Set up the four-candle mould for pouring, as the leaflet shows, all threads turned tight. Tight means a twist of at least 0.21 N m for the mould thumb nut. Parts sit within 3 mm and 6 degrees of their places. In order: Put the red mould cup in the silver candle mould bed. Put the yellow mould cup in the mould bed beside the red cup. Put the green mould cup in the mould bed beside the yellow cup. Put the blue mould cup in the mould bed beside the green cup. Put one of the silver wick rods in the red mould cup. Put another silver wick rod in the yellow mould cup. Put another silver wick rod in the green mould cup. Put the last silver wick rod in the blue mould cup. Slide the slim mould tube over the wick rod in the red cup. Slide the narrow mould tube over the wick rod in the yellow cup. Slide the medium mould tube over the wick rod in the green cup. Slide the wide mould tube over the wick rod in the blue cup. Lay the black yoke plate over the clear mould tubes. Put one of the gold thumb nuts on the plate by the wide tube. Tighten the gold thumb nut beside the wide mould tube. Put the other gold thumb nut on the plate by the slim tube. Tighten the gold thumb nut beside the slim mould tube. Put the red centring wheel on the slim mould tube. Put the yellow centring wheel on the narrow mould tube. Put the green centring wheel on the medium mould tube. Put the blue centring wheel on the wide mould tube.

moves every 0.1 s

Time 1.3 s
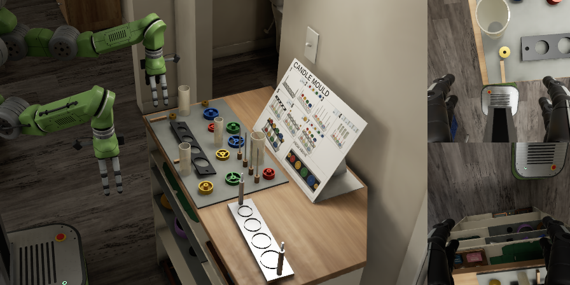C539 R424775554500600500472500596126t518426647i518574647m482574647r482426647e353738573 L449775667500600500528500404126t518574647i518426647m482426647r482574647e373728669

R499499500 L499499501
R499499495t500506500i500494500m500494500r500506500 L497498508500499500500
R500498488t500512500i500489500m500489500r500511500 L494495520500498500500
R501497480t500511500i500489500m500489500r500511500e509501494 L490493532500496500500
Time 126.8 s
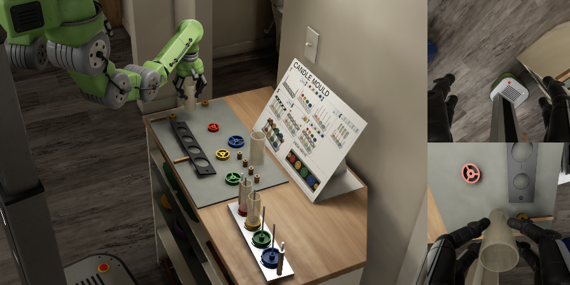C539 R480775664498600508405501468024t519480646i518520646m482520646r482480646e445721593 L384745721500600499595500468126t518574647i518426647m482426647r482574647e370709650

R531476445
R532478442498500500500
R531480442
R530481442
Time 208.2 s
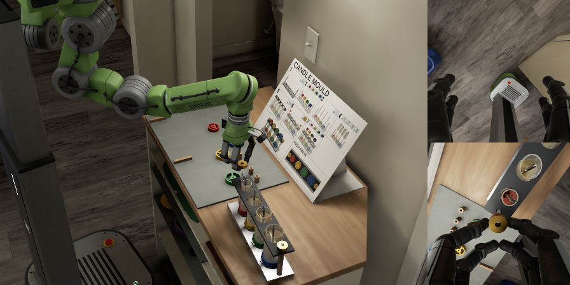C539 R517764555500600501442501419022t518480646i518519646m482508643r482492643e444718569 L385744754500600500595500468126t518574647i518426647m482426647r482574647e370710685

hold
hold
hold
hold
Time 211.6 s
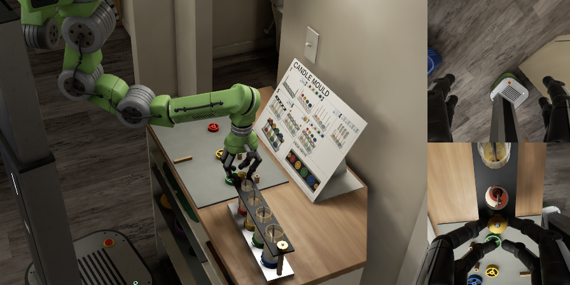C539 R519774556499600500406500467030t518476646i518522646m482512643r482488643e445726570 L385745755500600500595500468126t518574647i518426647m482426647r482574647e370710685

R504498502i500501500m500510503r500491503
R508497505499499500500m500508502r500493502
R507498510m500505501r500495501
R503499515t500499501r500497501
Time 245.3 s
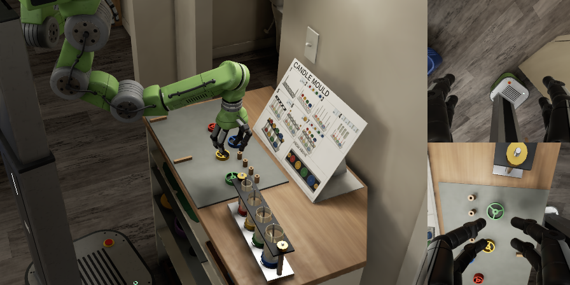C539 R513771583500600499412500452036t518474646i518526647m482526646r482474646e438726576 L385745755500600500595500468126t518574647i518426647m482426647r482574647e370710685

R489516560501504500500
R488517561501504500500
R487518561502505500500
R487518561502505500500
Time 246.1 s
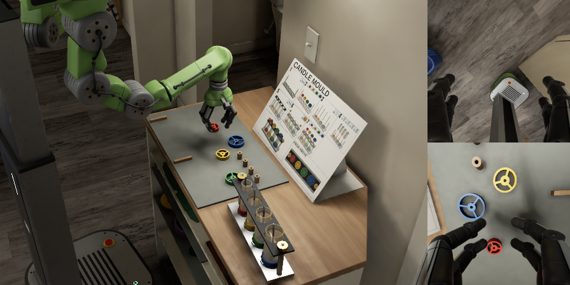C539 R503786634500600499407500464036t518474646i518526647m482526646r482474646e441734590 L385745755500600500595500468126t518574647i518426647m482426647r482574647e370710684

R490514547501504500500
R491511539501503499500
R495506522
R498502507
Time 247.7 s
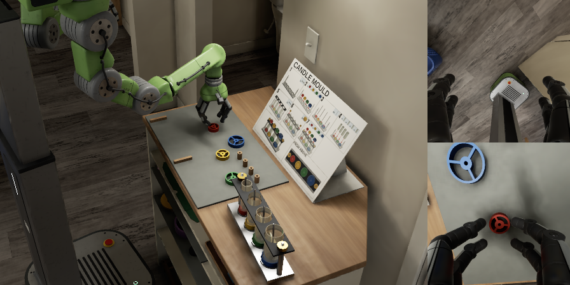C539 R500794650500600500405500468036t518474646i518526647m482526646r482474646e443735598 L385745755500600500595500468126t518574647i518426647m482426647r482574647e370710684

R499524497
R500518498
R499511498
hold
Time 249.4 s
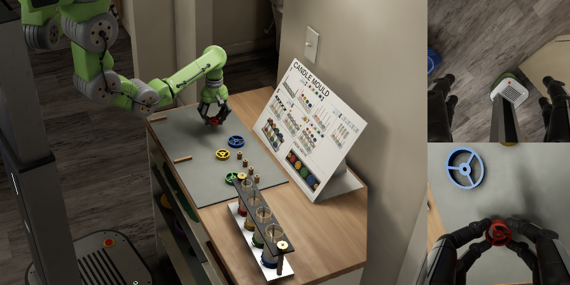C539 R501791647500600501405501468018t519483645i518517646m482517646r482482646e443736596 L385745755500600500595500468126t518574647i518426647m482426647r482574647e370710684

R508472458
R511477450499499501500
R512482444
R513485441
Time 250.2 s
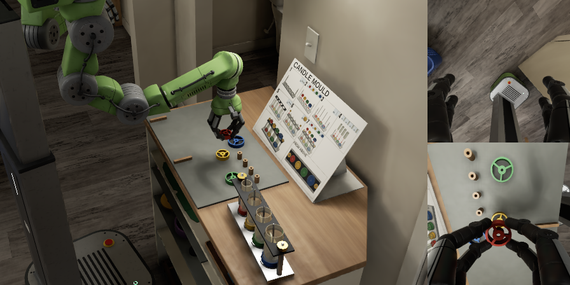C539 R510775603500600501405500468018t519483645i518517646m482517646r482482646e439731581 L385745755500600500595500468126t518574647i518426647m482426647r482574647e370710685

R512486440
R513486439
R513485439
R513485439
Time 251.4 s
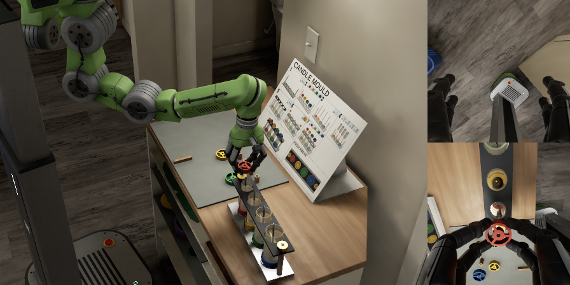C539 R522762549500600501405500468018t519483645i518517646m482517646r482482646e450720567 L385744755500600500595500468126t518574647i518426647m482426647r482574647e370710685

hold
hold
hold
hold
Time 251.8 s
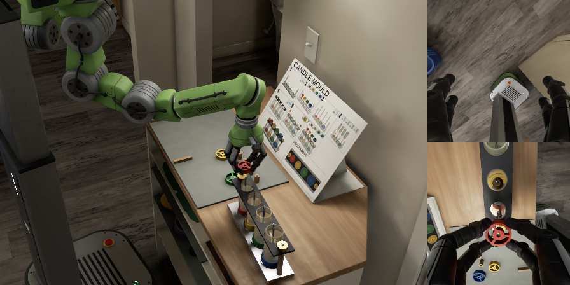C539 R522762549500600500405500468018t519483645i518517646m482517646r482482646e450720567 L385745755500600500595500468126t518574647i518426647m482426647r482574647e370710685

hold
R498500501
hold
hold
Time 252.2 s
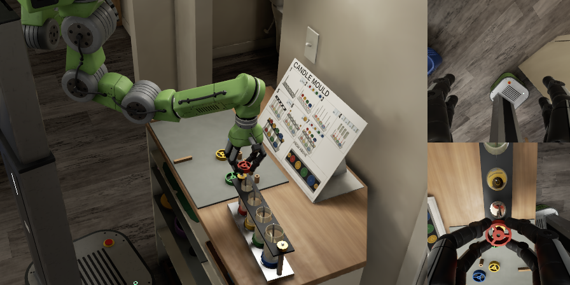C539 R522762549500600500405500468018t519483645i518517646m482517646r482482646e450720567 L385745755500600500595500468126t518574647i518426647m482426647r482574647e370710685

hold
R500500493
R501501488
R501504486501500500500
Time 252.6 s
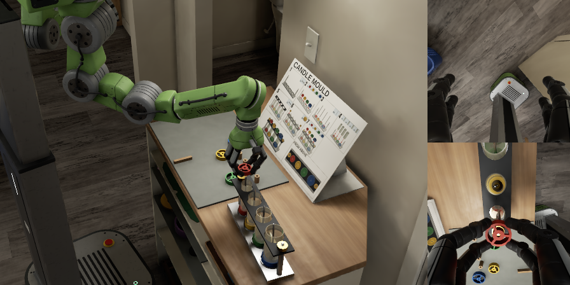C539 R523763546500600500405500468018t519483645i518517646m482517646r482482646e451720566 L385745755500600500595500468126t518574647i518426647m482426647r482574647e370710685

R501506487
R500509492
R501510497
R502511499
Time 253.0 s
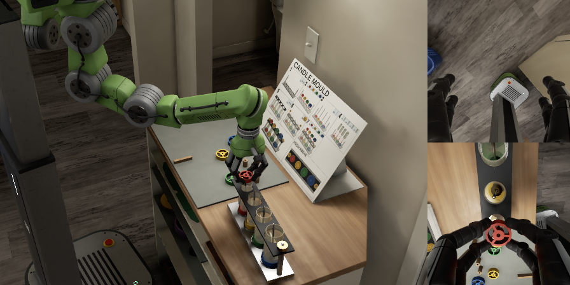C539 R523767543500600501405500468018t519483645i518517646m482517646r482482646e452722565 L385745755500600500595500468126t518574647i518426647m482426647r482574647e370710685

R502511500
R501511500
R500511500
R499509499
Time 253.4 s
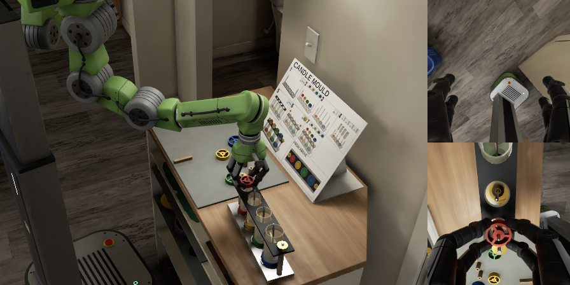C539 R524772543500600501405500467018t519483645i518517646m482517646r482482646e452724565 L385745755500600500595500468126t518574647i518426647m482426647r482574647e370710685

R499507499
R499503500
R499501500
hold
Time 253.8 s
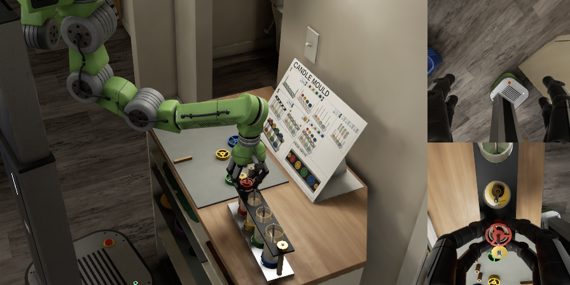C539 R524773543500600501405500468018t519483645i518517646m482517646r482482646e452725565 L385745755500600500595500468126t518574647i518426647m482426647r482574647e370710685

hold
Rt500503499i501495498m501495498r501506498
Rt500501500i500499500m500499500r500501500
Rt500499500i500501500m500501500r500499500
Rt500498500i500501500m500501500r500499500
Rt500498500i500502500m500502500r500498500
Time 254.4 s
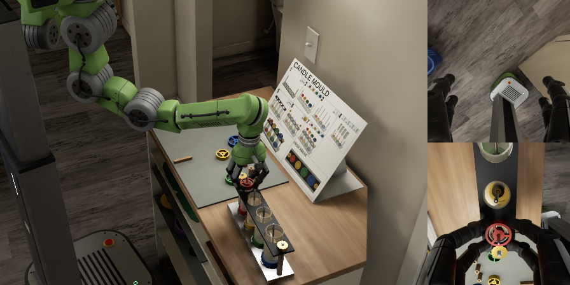C539 R524773543500600501405500468022t519480646i518519646m482519646r482480646e452725565 L385745755500600500595500468126t518574647i518426647m482426647r482574647e370710685

Rt500497500i500503500m500503500r500498500
Rt500490500i500511500m500510500r500490500
hold
hold
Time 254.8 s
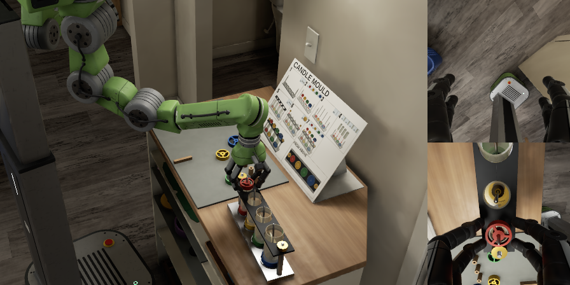C539 R524773543500600501405500468041t519471646i518528646m482528646r482471646e452725565 L385745755500600500595500468126t518574647i518426647m482426647r482574647e370710685

Rt500498500r500498500
R498491502t500500501i500501501
R497477506500499500500t500500501m500501501
R491475517500498500500
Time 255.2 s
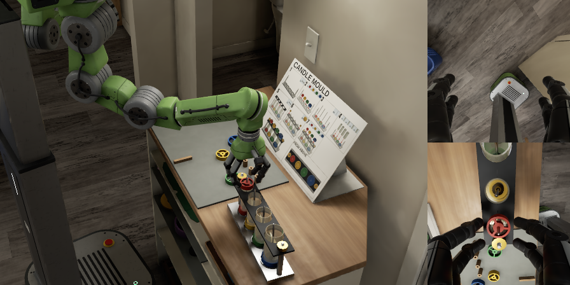C539 R524768545501600501406501467044t519470647i518530647m482530647r482470646e451723565 L385744754500600500595500468126t518574647i518426647m482426647r482574647e370710685

R483486533500496500500
R477500547500493501500
R477509555500491501500
R481516559500489501500
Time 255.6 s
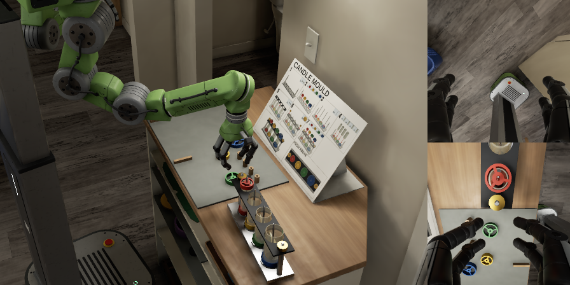C539 R515768565500600500410500457044t519470647i518530647m482530647r482470646e442725572 L385745755500600500595500468126t518574647i518426647m482426647r482574647e370710685

R487521560500488501500
R492524559501488501500
R493526558501488501500
R492527555501489500500
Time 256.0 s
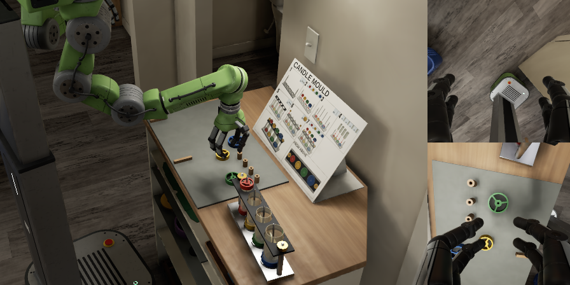C539 R512778590499600499419498442044t519470647i518530647m482530647r482470646e438730577 L385745755500600500595500468126t518574647i518426647m482426647r482574647e370710685

R490528552501489499500
R489528548501490499500
R491525542501491499500
R494518530502494500500
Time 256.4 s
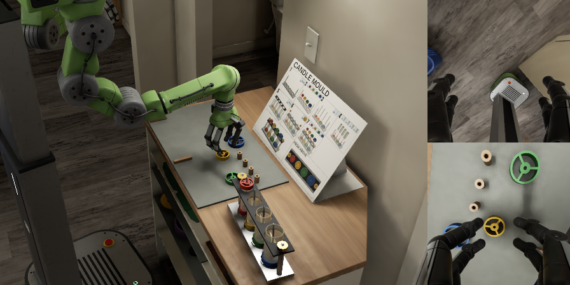C539 R508790609500600499427499431044t519470647i518530647m482530647r482470646e437735581 L385745755500600500595500468126t518574647i518426647m482426647r482574647e370710685

R497509514
hold
hold
hold
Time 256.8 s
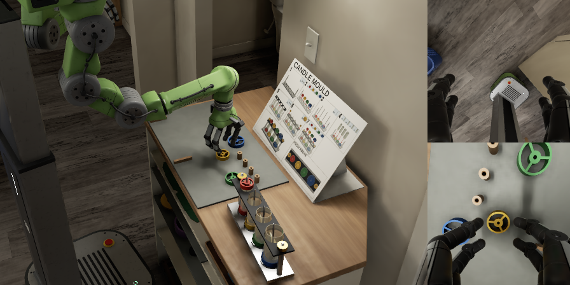C539 R507791611499600500428500431044t519470647i518530647m482530647r482470646e437736582 L385745755500600500595500468126t518574647i518426647m482426647r482574647e370710685

hold
R501511499500500499500
R501522498
R500524498500500499500
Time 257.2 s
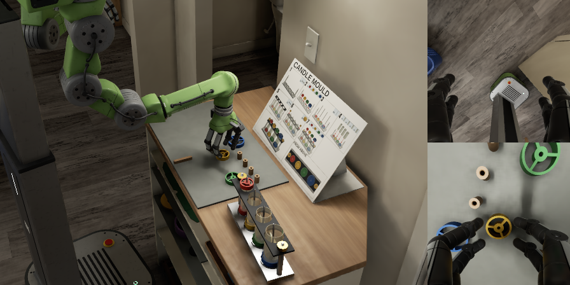C539 R508797611500600500428500431044t519470647i518530647m482530647r482470646e437737582 L385745755500600500595500468126t518574647i518426647m482426647r482574647e370710685

R500519499
R500511499
R499504499
hold
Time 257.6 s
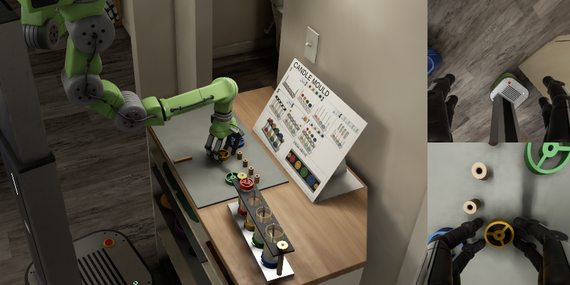C539 R508801611501600500428500431044t519470647i518530647m482530647r482470646e436739582 L385745755500600500595500468126t518574647i518426647m482426647r482574647e370710685

hold
Rt500503500i500497500m500496500r500502500
Rt500509500i500491500m500491500r500508500
Rt500512500i500487500m500487500r500512500
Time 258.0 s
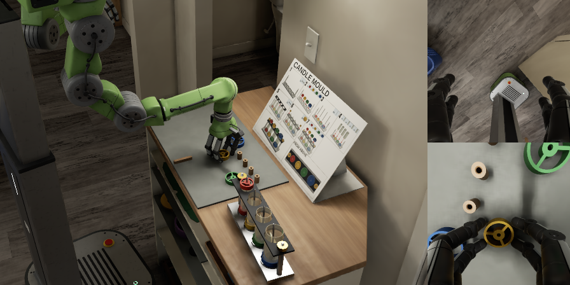C539 R508801611501600500428500431032t519476647i518525647m482525647r482475646e436739582 L385745755500600500595500468126t518574647i518426647m482426647r482574647e370710685

Rt500502499i500496499m500498499r500505500
Rt500503499i500494498m500493498r500505499
Rt500508497i500489495m500487495r500510496
R500497499t500511497i500486495m500484495r500514495
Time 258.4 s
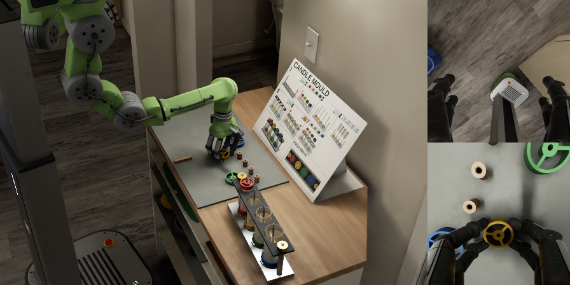C539 R508801611501600500428500431027t519479646i518521646m482522646r482477646e436739582 L385745755500600500595500468126t518574647i518426647m482426647r482574647e370710685

R500484497m500486495
R501470494500501500500
R503462481
R505461467
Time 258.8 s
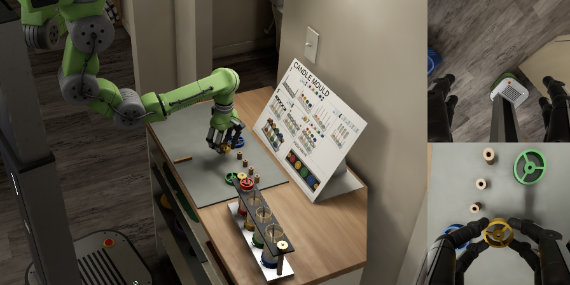C539 R509789606501600500427501431026t519479646i518521646m482521646r482478646e436736581 L385745755500600500595500468126t518574647i518426647m482426647r482574647e370710685

R508461455500502501500
R510463449
R512466445499502501500
R513468443499502501500
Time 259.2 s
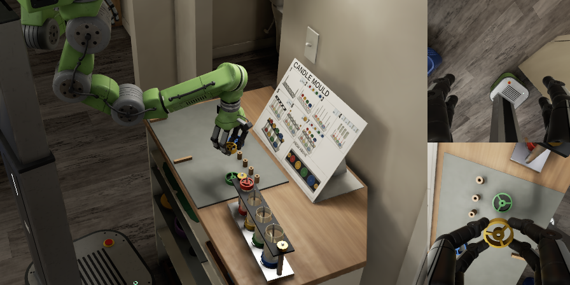C539 R513774585501600500426501433026t519479646i518521646m482521646r482478646e438730577 L385745755500600500595500468126t518574647i518426647m482426647r482574647e370710685

R513469441
R512471441499502500500
R512474440499502500500
R512479441499502500500
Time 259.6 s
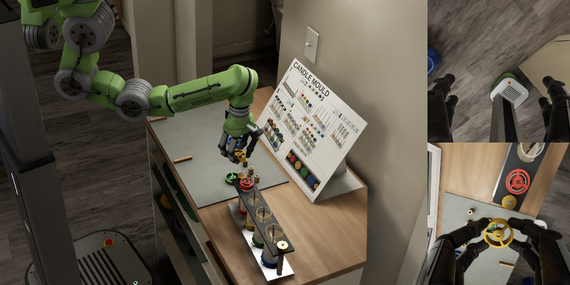C539 R519762560501600500424501435026t519479646i518521646m482521646r482478646e444722572 L385745755500600500595500468126t518574647i518426647m482426647r482574647e370710685

R512485442500502500500
R512492445500502500500
R511501451499502500500
R509508460
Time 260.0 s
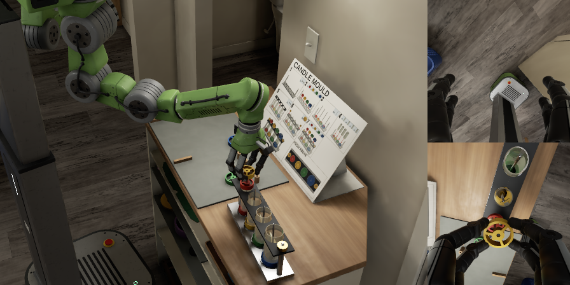C539 R524761539500600501422500437026t519479646i518521646m482521646r482478646e453717563 L385745755500600500595500468126t518574647i518426647m482426647r482574647e370710685

R505506476
R501502491
hold
hold
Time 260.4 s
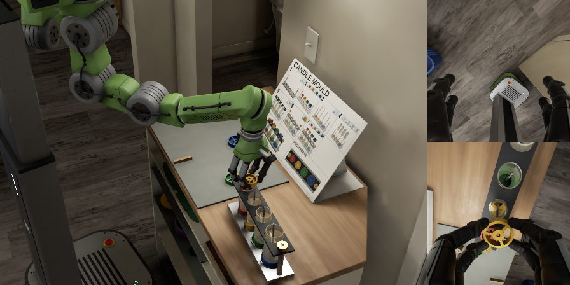C539 R525762534500600500422500437026t519479646i518521646m482521646r482478646e455717561 L385745755500600500595500468126t518574647i518426647m482426647r482574647e370710685

hold
hold
R503501495
R507502491501500499500
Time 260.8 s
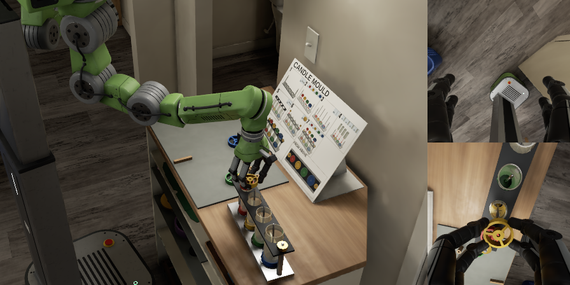C539 R526762533500600500422500437026t519479646i518521646m482521646r482478646e455717561 L385745755500600500595500468126t518574647i518426647m482426647r482574647e370710685

R509505490501500498500
R507507491501500498500
R504509494t499509496m501487496r501514495
R501510497
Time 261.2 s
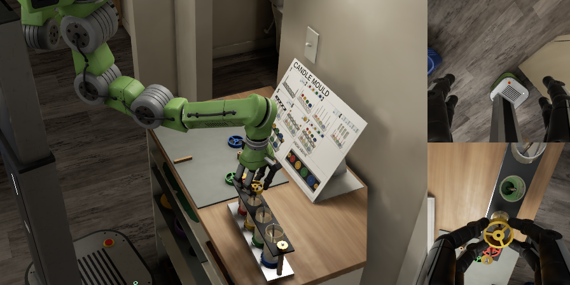C539 R529766530502600502422502437026t519479646i518521646m482521646r482478646e458718558 L385744754500600500595500468126t518574647i518426647m482426647r482574647e370710685

R499511498
R499511497
R499511498
R499510499
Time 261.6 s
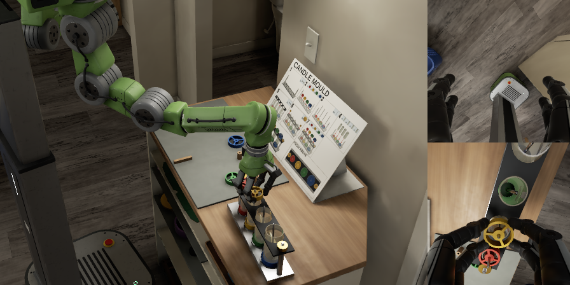C539 R529771530502600501422502437026t519479646i518521646m482522646r482478646e458720558 L385745755500600500595500468126t518574647i518426647m482426647r482574647e370710685

R498509500
R499507500
R499504500
hold
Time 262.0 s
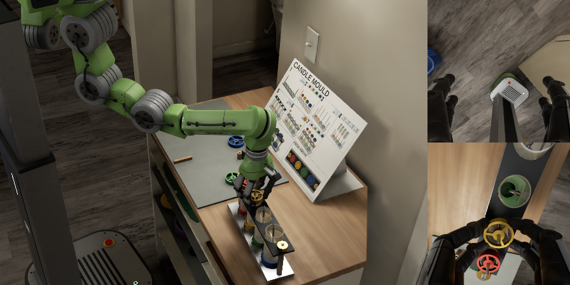C539 R529773530502600501422502437026t519479646i518521646m482522646r482478646e458722558 L385745755500600500595500468126t518574647i518426647m482426647r482574647e370710685

hold
Rt500507498i500491498m500490497r500510497
Rt500502499i500497499m500497499r500504499
Rt500499500i500501500m500501500r500499500
Rt500499500i500501500m500501500r500499500
Rt500498500i500501500m500501500r500498500
Rt500498500i500502500m500502500r500498500
